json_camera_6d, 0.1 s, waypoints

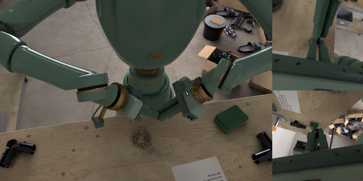R 45 63 718, 70 34 63, -52 -37 77, 9. L 72 70 735, -73 52 44, -17 -77 61, 8. Camera 759, -1 -61 -79
{"right": {"position": [0.045, 0.063, 0.718], "rotation": [-0.495, 0.865, 0.077, -0.521, -0.366, 0.771], "gripper": 0.009}, "left": {"position": [0.072, 0.070, 0.735], "rotation": [-0.656, -0.375, -0.655, -0.172, -0.771, 0.614], "gripper": 0.008}}

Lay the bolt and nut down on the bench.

{"right": {"position": [0.045, 0.063, 0.719], "rotation": [-0.688, 0.577, 0.441, -0.215, -0.742, 0.634], "gripper": 0.019}, "left": {"position": [0.072, 0.070, 0.734], "rotation": [-0.656, -0.374, -0.656, -0.173, -0.771, 0.613], "gripper": 0.000}}
